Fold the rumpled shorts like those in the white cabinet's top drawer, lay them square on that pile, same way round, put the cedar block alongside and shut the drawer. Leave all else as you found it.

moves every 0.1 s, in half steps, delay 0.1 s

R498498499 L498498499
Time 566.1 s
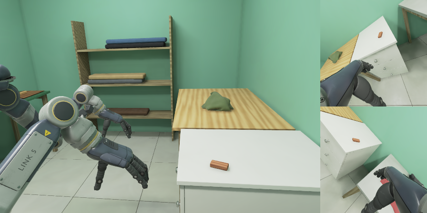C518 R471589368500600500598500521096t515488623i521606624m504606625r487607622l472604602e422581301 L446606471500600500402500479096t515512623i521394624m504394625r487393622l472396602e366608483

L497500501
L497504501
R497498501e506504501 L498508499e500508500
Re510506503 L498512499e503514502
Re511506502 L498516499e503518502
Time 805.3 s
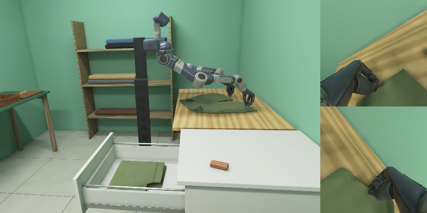C518 R667631657500600500597500524000t515538626i521551626m504551626r487547622l473549609e566574629 L655631729500600500401500484000t514457623i521452625m507452625r488453622l472451609e565574772

hold
Lt504477489l500497500
Lt505480490
Rt504532485i499483493m501493496r500502501l499502500 Lt504485493i499509496m500503498r500497500l499498500
Rt502513494i500499499m500506499r500508501l497512502 Lt502503499i501492501m499489502r500492500l498489501
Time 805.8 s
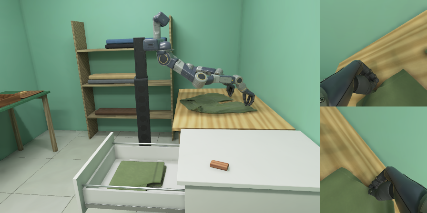C518 R667631657500600500597500524000t515538626i521551626m504551626r487547622l473549609e566574629 L655631729500600500401500484000t513454622i522451625m504451625r488449622l472447609e565574772

Rt501485499i501520501m500520500r499525502l498526501 Lt501524502i501477502m499477502r499475501l499478501
Rt501477499i503529500m500524500r500529501l500527500 Lt501531502i500473501m498470500r500472500l500478501
Rt500471500i501527498r501520499 Lt500529502i500480500m500479499r500480499l501484500
Rt500484500i500515498m500512500r501507498l502509499 Li499487499m501489499l502490499
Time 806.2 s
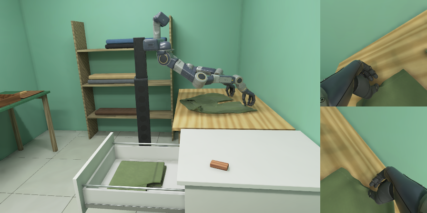C518 R667631657500600500597500524034t515523625i521572627m504572626r487573624l471575611e566574629 L655631729500600500401500484036t515477624i523427627m502425626r487424622l471425611e565574772

Rt500495500i500504499r500505498l501506499 Li499494499
Lt500502500r500499500l501497499
Rr500504500
Lt501499501i499501500m500501500
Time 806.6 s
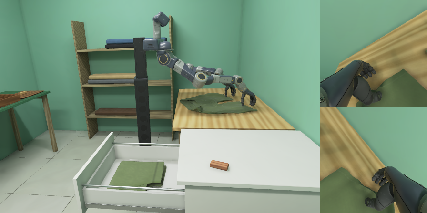C518 R667631657500600500597500524052t515513625i521581625m504580626r487580621l472583609e566574629 L655631729500600500401500484054t514488624i522419626m504419626r487419621l473418610e565574772

hold
hold
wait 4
R497492501 L499494502
R497484501 L499486502
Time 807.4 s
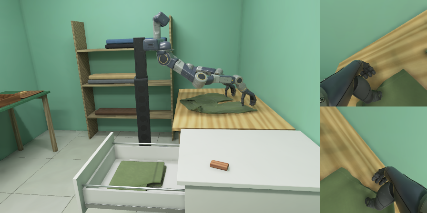C518 R667631657500600500597500524052t515513625i521580625m504580626r488581622l472583609e566574629 L655631729500600500401500484052t515487625i521420626m504420626r487419622l473418609e565574772

R497470501 L497476501
R497458501e506482490 L497468501
R497444501 L497458501e509480508
R497432501 L497446501
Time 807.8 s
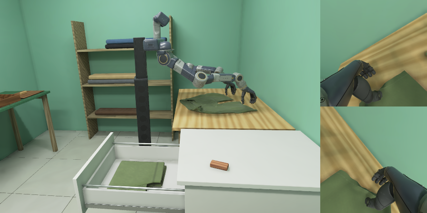C518 R667624657500600500597500524052t515513625i521580625m504580626r488581622l472583609e567571626 L655625729500600500401500484052t515487625i521420626m504420626r487419622l473418609e566571774

R493426500499502502500 L496440502500502500500
R485426498 L495440501500506500500
R476430498500504504500 L491440504500508500500
R465434493 L484440507500510500500
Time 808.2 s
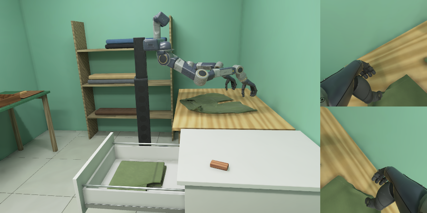C518 R665609657499600500597501522052t515513625i521580625m504580626r488581622l472583609e567567622 L654613729500600500401500487052t515487625i521420626m504420626r487419622l473418609e567568777

R455440490500502504500e490484469 L476444509500510500500
R448446491499502506500 L471448511499510502500
R443452490499502506500 L465452512499510502500e495488532
R439456490500502504500 L461454515500510500500
